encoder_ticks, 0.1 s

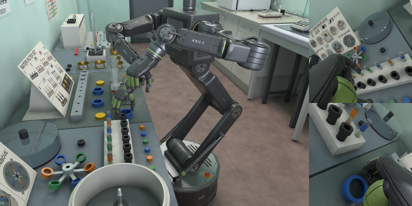R joints 83 -1 -111 97 40 -72 100, 421 123 804, 1 0 -100, 97 25 1, 56, tips 15 8 125, 21 81 125, 4 77 126, -12 74 121, -27 90 109. L joints 99 82 -86 121 74 -71 40, 443 352 1014, 0 0 -100, -100 1 0, 41, tips 15 -9 125, 15 -86 125, 6 -43 74, -10 -40 66, -21 -39 59. Torso joints 390. Base. Camera 747 1131 1409, -38 -80 -47, -90 43 1
2994,2033,781,3148,2508,1228,3186,56,15,8,125,21,81,125,4,77,126,-12,74,121,-27,90,109,3169,2987,1067,3420,2891,1242,2505,41,15,-9,125,15,-86,125,6,-43,74,-10,-40,66,-21,-39,59,390,0,0,2048

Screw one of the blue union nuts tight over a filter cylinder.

2993,2033,781,3148,2508,1228,3186,38,16,30,123,21,70,125,4,74,125,-12,74,121,-27,90,109,3169,2987,1067,3420,2891,1242,2505,46,15,-5,125,15,-88,125,6,-44,74,-10,-40,67,-21,-39,60,390,0,0,2048
